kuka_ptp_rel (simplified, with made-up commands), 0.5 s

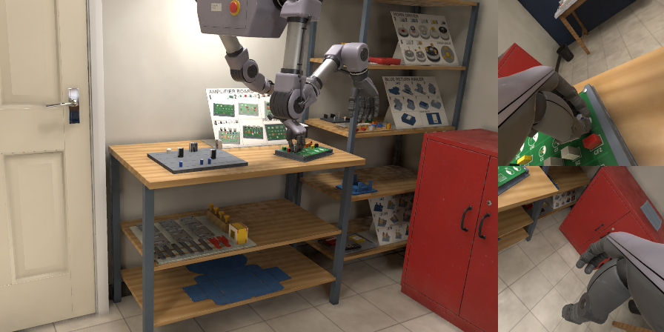R joints -15 3 140 0 -100 0, 313 -288 283, -21 -5 -98, 98 0 -21, 60, tips 15 9 125, 24 84 126, 5 84 125, -14 85 122, -36 84 110. L joints 28 -2 44 40 -72 -98, 501 133 41, 2 -5 -100, -8 100 -5, 4, tips 15 -37 124, 21 -55 125, 5 -57 125, -12 -43 56, -28 -40 51. Torso joints 658. Base. Camera -1199 -1228 564, 69 67 -27, 71 -71 6

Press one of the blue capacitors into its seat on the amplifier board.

R: PTP_REL {A1 -0.01, A2 0.02, A3 -0.04, A4 0.01, A5 0.05, A6 0.01}
R: GRIP(60.2)
L: PTP_REL {A1 0.07, A2 0.00, A3 -0.15, A4 0.02, A5 0.07, A6 -0.06}
L: GRIP(12.7)
L: SET_thumb({thumb_x -1.2, thumb_y 11.1, thumb_z 2.3})
L: SET_index({index_x 0.2, index_y -7.7, index_z 1.3})
L: SET_middle({middle_x 0.0, middle_y -8.4, middle_z 2.5})
